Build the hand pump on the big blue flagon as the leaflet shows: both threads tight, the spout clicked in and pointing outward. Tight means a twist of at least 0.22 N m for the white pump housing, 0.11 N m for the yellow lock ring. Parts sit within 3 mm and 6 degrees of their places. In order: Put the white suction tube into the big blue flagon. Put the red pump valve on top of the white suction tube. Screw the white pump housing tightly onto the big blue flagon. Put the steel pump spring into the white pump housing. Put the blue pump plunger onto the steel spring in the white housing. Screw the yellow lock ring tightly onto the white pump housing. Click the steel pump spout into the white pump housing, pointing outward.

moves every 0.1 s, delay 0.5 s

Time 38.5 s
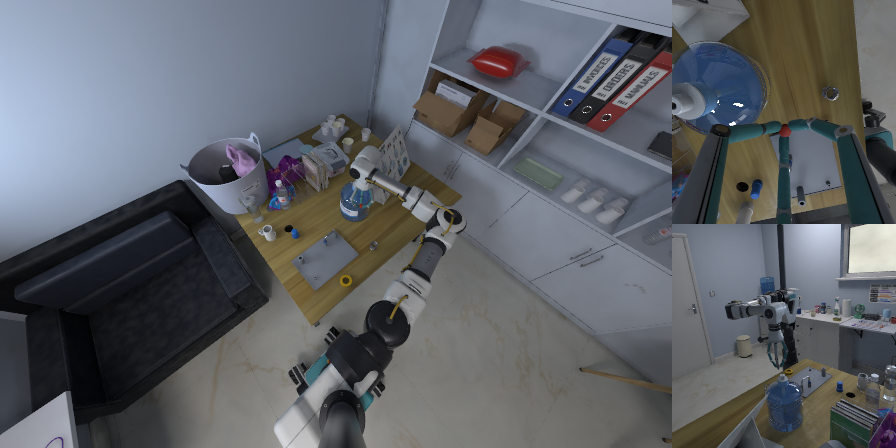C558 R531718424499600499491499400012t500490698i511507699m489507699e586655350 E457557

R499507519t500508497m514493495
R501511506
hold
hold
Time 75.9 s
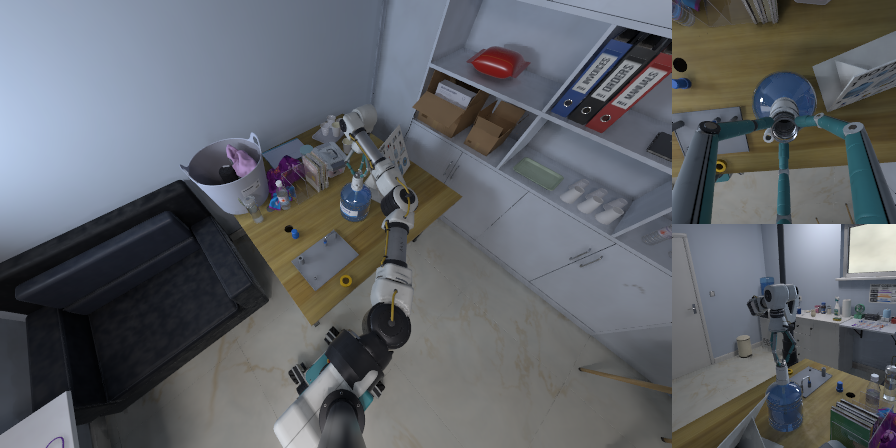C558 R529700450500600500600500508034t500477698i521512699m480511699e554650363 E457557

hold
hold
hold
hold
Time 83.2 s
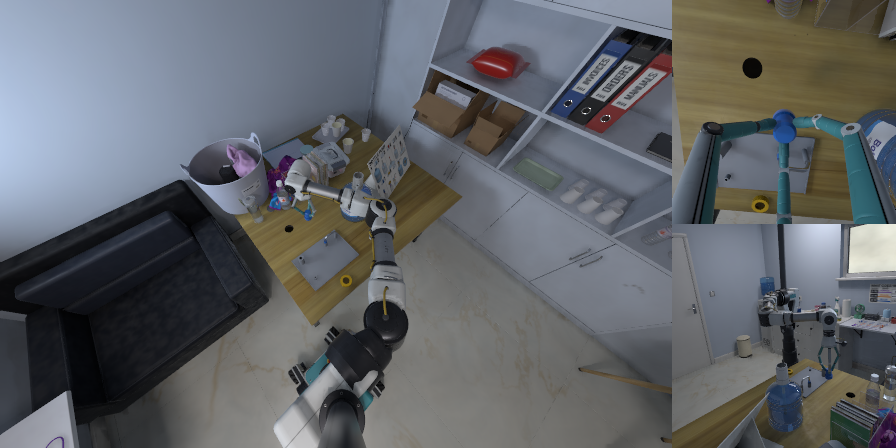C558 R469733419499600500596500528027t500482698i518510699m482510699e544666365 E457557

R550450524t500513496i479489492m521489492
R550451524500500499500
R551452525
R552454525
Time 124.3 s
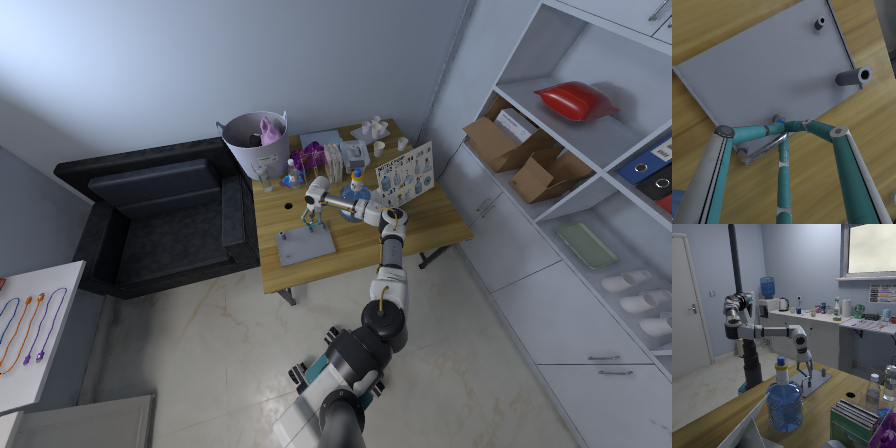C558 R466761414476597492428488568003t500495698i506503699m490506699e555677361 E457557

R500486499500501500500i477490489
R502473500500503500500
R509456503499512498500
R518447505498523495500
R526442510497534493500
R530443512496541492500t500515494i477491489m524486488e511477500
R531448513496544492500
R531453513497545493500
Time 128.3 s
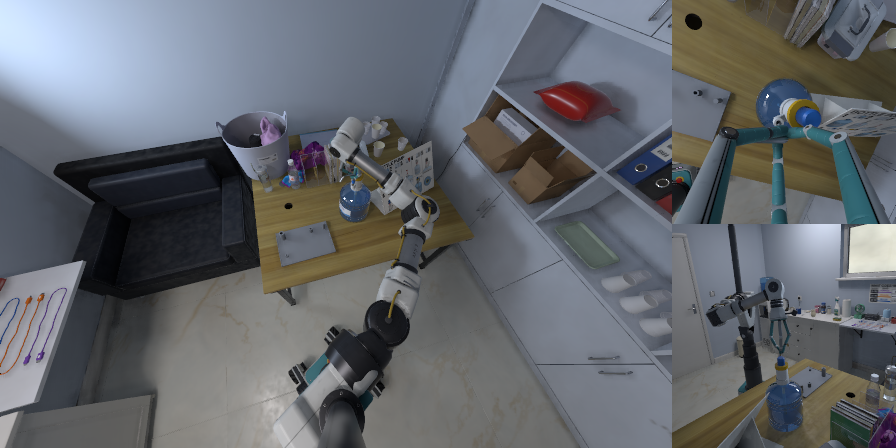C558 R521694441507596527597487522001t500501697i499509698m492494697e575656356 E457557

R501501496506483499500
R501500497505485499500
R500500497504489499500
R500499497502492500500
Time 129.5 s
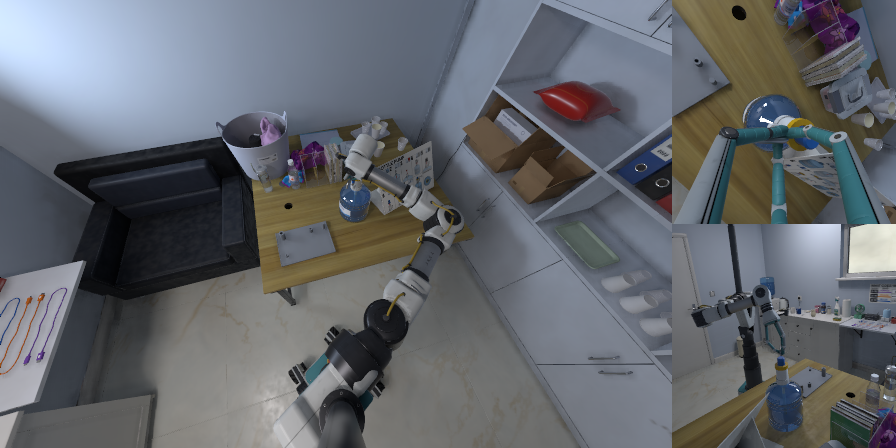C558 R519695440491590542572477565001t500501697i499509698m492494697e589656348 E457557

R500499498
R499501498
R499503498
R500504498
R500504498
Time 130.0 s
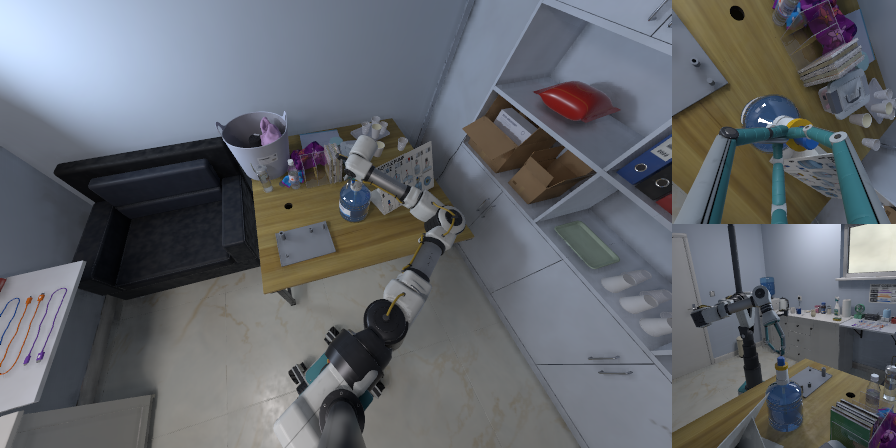C558 R519696441491589545573475564001t500501697i499509698m492494697e590656347 E457557

R500504498
R500504499
R500504499
R500503498
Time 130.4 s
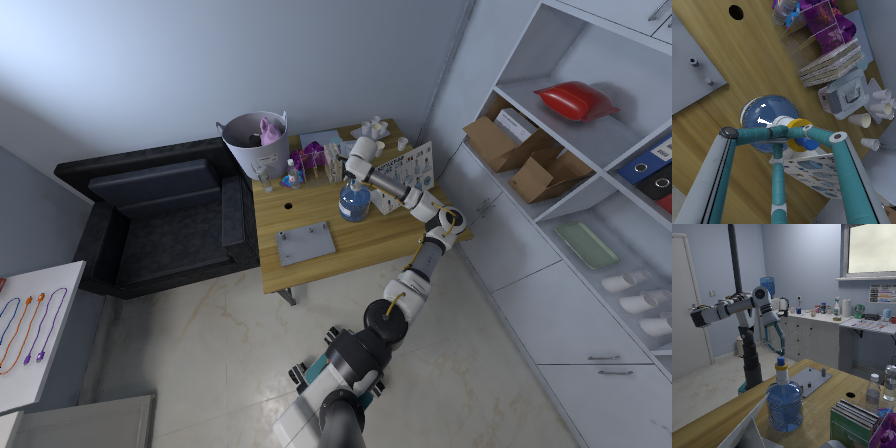C558 R519697441491589545572475564001t500501697i499509698m492494697e591656347 E457557

hold
R500499498
hold
hold
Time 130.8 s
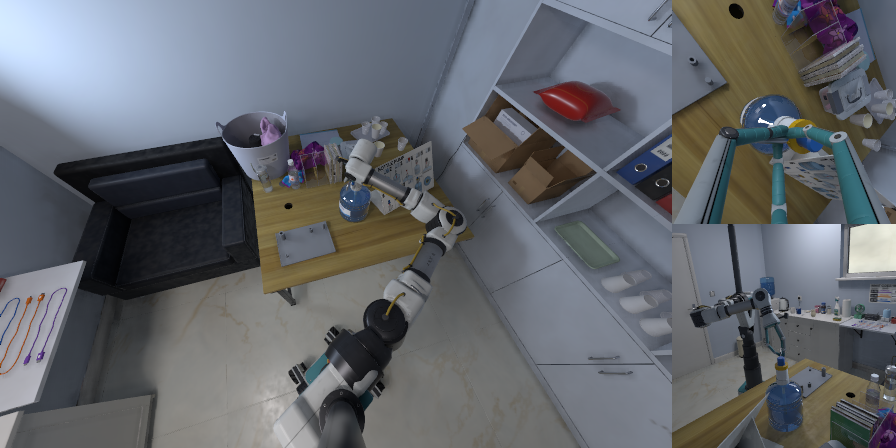C558 R519699441491589545572475564001t500501697i499509698m492494697e591656347 E457557

R500499498
R500500498
R500501498
R500502498
R500503498
R500504498t500509497i488483492m519500494
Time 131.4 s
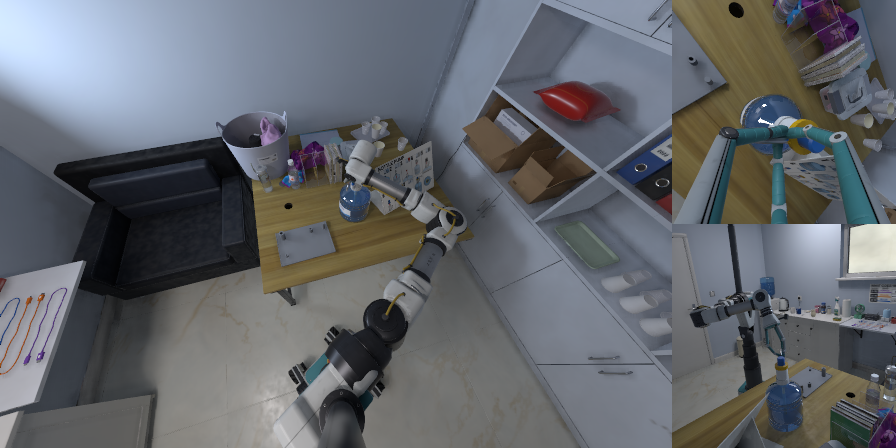C558 R519700441491589545572475564001t500501697i499509698m492494697e591656346 E457557

Rt500511496i485481491m521498493
Rt500513494i483480489m523497491
hold
Ri483480489
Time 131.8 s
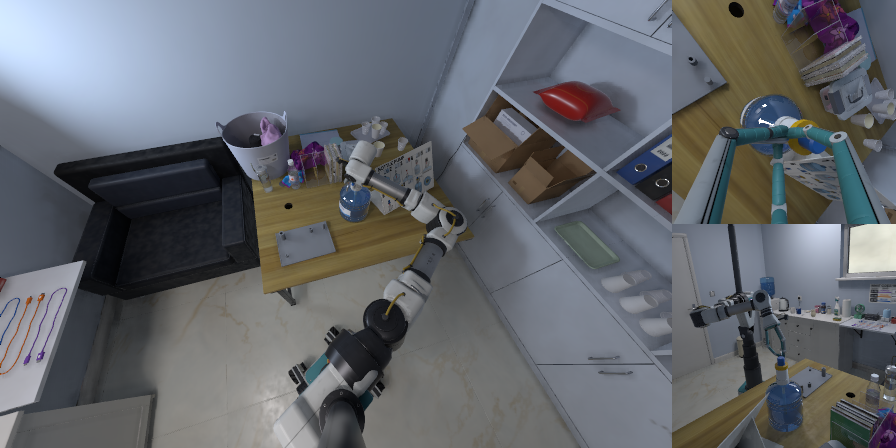C558 R519700441491589545573475564001t500501696i499509698m492494697e591656346 E457557

hold
hold
R502498497
R502496497
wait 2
Rt500513495
hold
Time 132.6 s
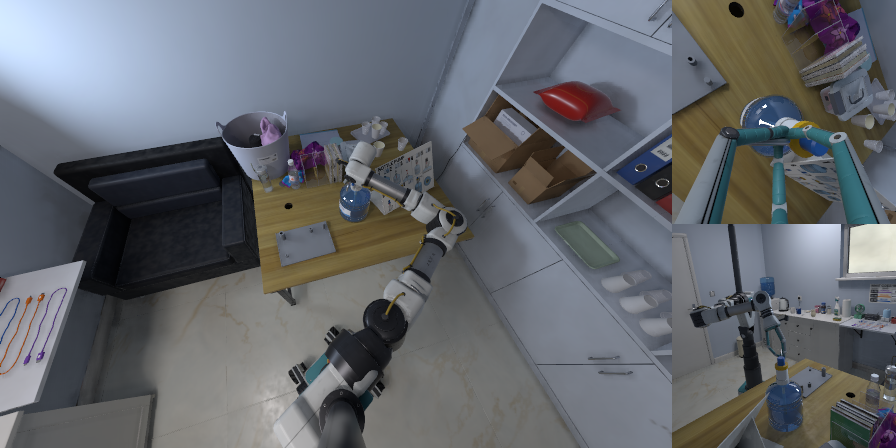C558 R519701441491589545572475564001t500502696i498509698m493494697e591656346 E457557

hold
R502496497m523497491
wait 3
Rt500511495i484484490m519495492
R501497496t500503499i493490495m511499497
R500498494t500489502i507498500m498507501
R499499492t500490503i508499502m498507503
R497500491t500486502i511500501m494509502
R496501492t500493502i508498501m499506501
Rt500490500i509500500m496508500
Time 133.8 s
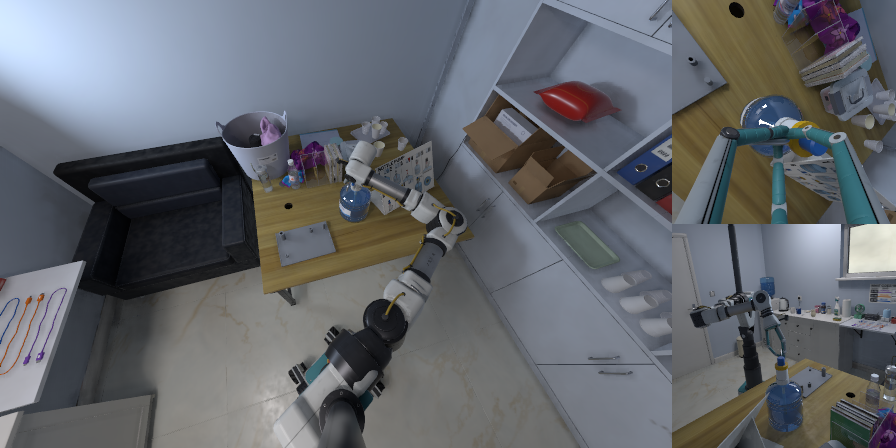C558 R519701440491589545572475564001t500502697i498509698m492494697e592656346 E457557

Rt500489500i510503500m493509500
Rt500486500i513507500m488510500
hold
Ri505503500
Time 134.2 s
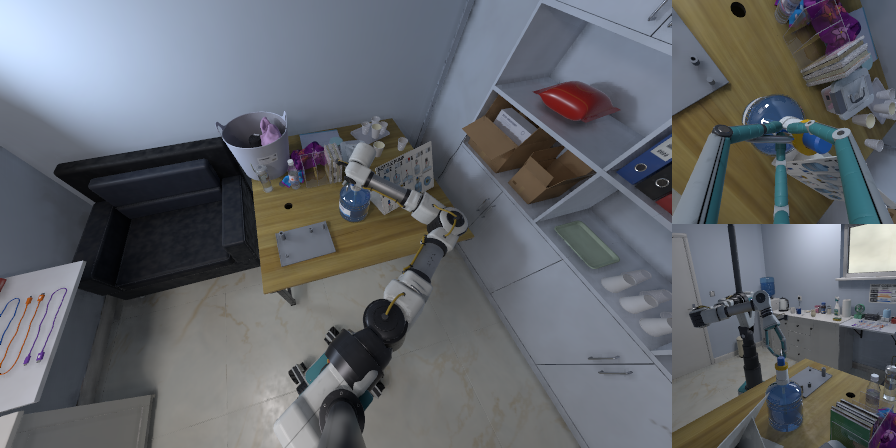C558 R519701439491589545572475564011t500489699i508509700m488502699e592656346 E457557

hold
hold
Rt500497500i502501500m498501500
R499496498t500492500i507504500m493504500
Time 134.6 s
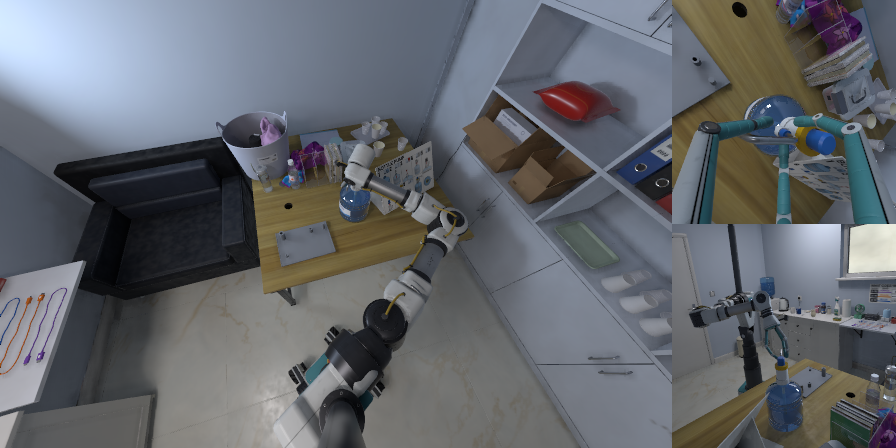C558 R518702438491589545573475564041t500473700i523513700m477513699e592656346 E457557

R499494498t500492500i507504500m493504500
R500486498i505503500m495503500
R501477498t500498500
R503468497
R507462495
R519461489
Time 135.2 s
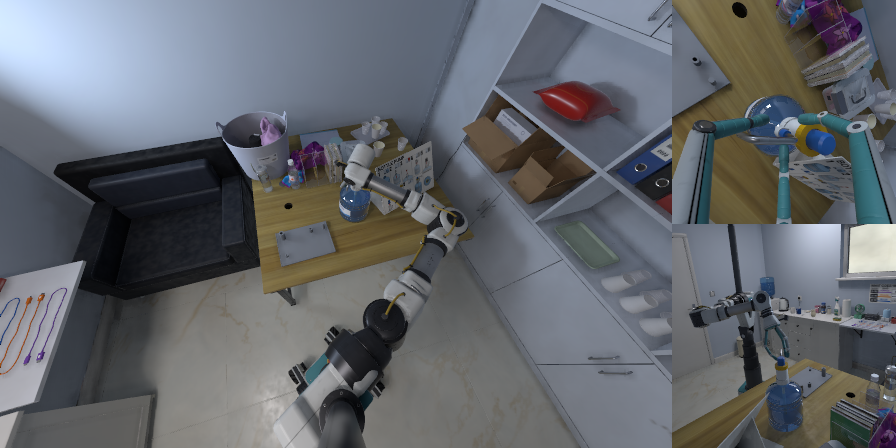C558 R518702438491589545572475564050t500468700i527515700m473516699e592656346 E457557

R531463483
R541467479
R543471478
R536477481
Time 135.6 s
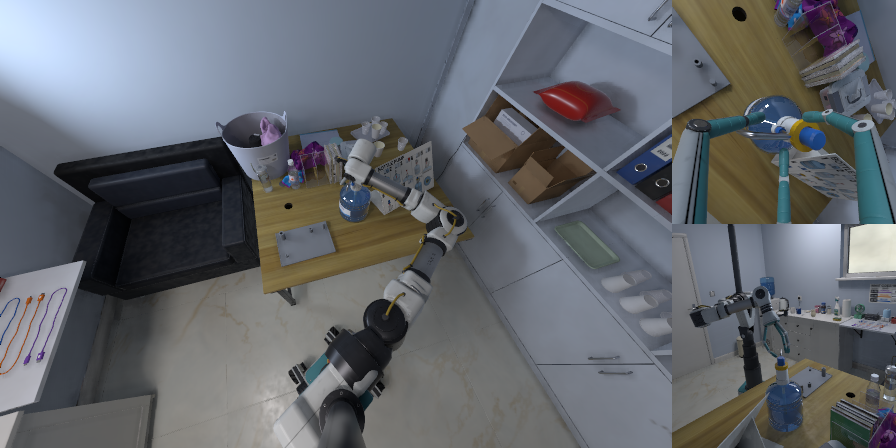C558 R519694438491589545573475564061t500463700i532518700m468519699e591655347 E457557

R527483485
R515489491
hold
hold
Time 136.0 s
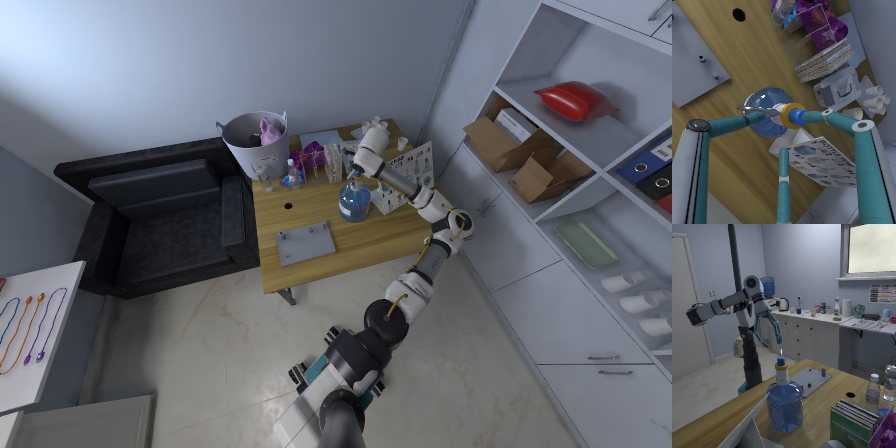C558 R530681433491589545573475564061t500463700i532518700m468519699e598653340 E457557

hold
hold
hold
hold
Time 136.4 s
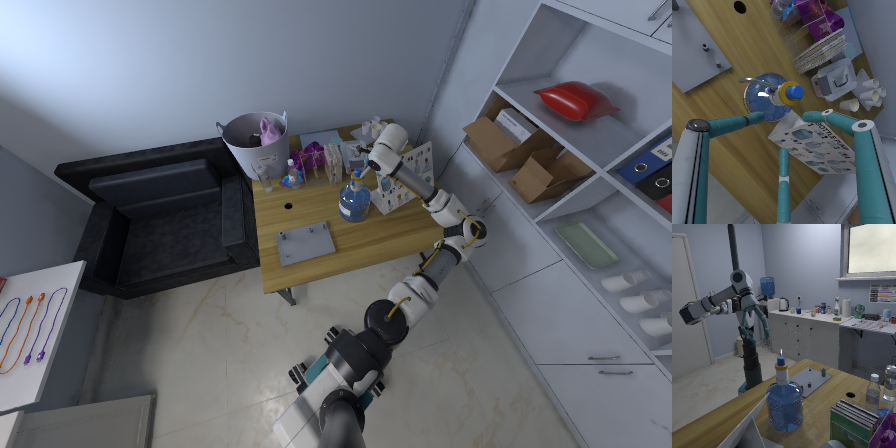C558 R538676429491589545572475564061t500463700i532518700m468519699e602652336 E457557

hold
hold
hold
hold
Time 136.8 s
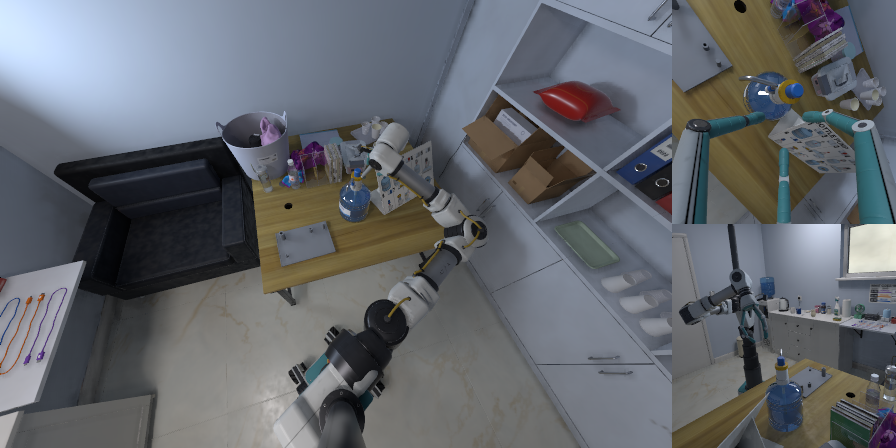C558 R539676429491589545572475564061t500463700i532518700m468519699e602652336 E457557

hold
hold
hold
hold
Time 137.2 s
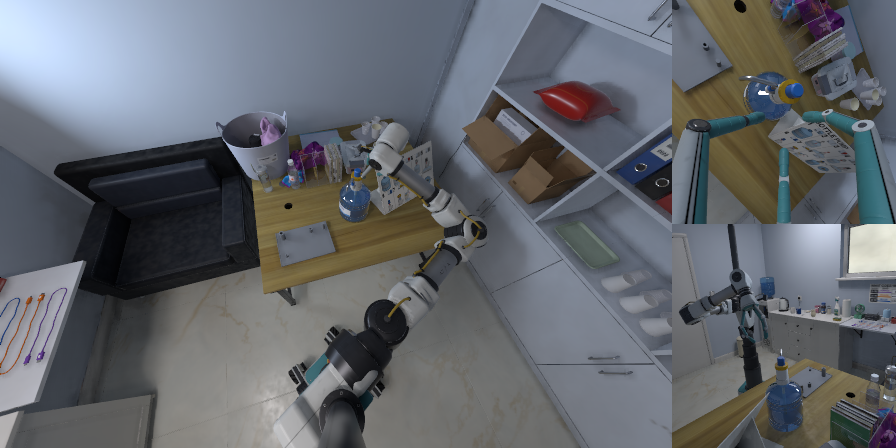C558 R539676429491589545572475564061t500463700i532518700m468519699e602652336 E457557

hold
hold
hold
hold
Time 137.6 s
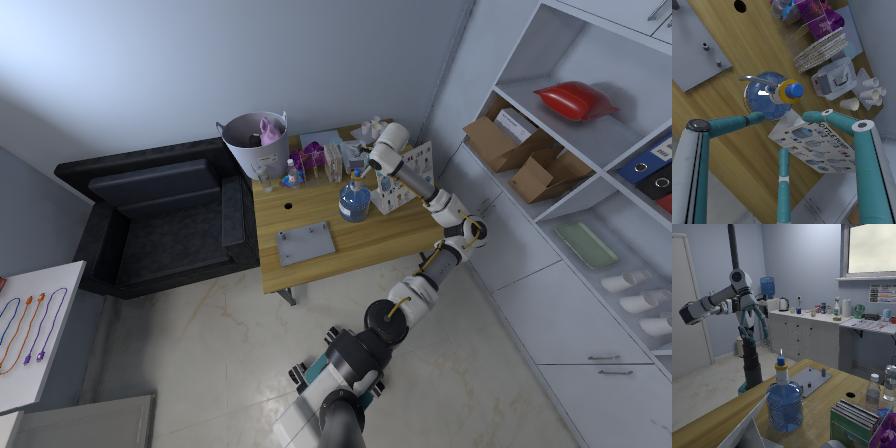C558 R539676429491589545572475564061t500463700i532518700m468519699e602652336 E457557

done
